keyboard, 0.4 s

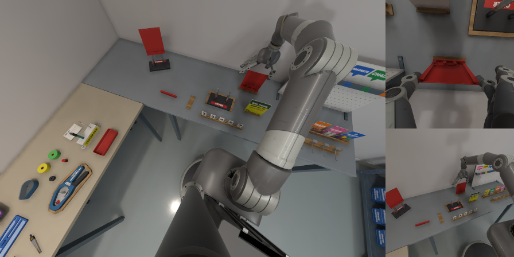R 422 650 636, 0 100 0, -94 0 35, 126, tips 0 -78 176, 30 108 170, 0 71 178, -30 108 170. Base. Camera 817, 0 93 36, 100 0 0

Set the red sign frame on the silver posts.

> a32 r46 s16 x15 index 0 -6 3 ring 0 -7 4
